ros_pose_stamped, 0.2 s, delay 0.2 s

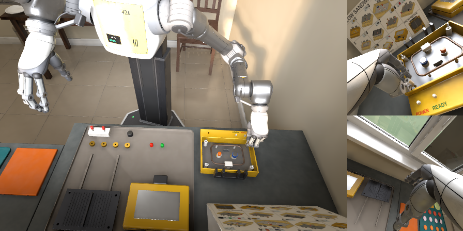R 561 38 442, 0 0 -100, 100 0 0, 104, tips 9 -10 133, 25 112 135, 7 113 135, -11 113 131. L 290 631 67, 0 0 -100, -95 -32 0, 7, tips 16 -37 134, 26 -63 136, 7 -59 136, -11 -46 61. Base. Camera 856 467 836, -61 -20 -77, -30 95 0
right_pose: {position: {x: 0.5612, y: 0.0378, z: 0.4423}, orientation: {x: 0.707, y: 0.707, z: -0.001, w: 0.000}}
right_gripper: {position: 0.1037}
right_thumb: {thumb_x: 0.0088, thumb_y: -0.0100, thumb_z: 0.1331}
right_index: {index_x: 0.0249, index_y: 0.1122, index_z: 0.1349}
right_middle: {middle_x: 0.0065, middle_y: 0.1127, middle_z: 0.1353}
right_ring: {ring_x: -0.0114, ring_y: 0.1131, ring_z: 0.1314}
left_pose: {position: {x: 0.2902, y: 0.6307, z: 0.0669}, orientation: {x: -0.813, y: 0.582, z: 0.000, w: 0.001}}
left_gripper: {position: 0.0074}
left_thumb: {thumb_x: 0.0164, thumb_y: -0.0373, thumb_z: 0.1343}
left_index: {index_x: 0.0264, index_y: -0.0628, index_z: 0.1358}
left_middle: {middle_x: 0.0069, middle_y: -0.0590, middle_z: 0.1356}
left_ring: {ring_x: -0.0109, ring_y: -0.0461, ring_z: 0.0609}
base: {forward: 0.0000, left: 0.0000, turn_left: 0.000}

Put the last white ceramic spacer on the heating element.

right_pose: {position: {x: 0.5610, y: 0.0377, z: 0.4424}, orientation: {x: 0.707, y: 0.707, z: -0.001, w: 0.000}}
left_pose: {position: {x: 0.2898, y: 0.6312, z: 0.0657}, orientation: {x: -0.813, y: 0.582, z: 0.001, w: 0.002}}
left_gripper: {position: 0.0100}
left_thumb: {thumb_x: 0.0164, thumb_y: -0.0365, thumb_z: 0.1342}
left_index: {index_x: 0.0266, index_y: -0.0647, index_z: 0.1360}
left_middle: {middle_x: 0.0069, middle_y: -0.0609, middle_z: 0.1356}
left_ring: {ring_x: -0.0109, ring_y: -0.0466, ring_z: 0.0604}
base: {forward: 0.0000, left: 0.0001, turn_left: 0.000}
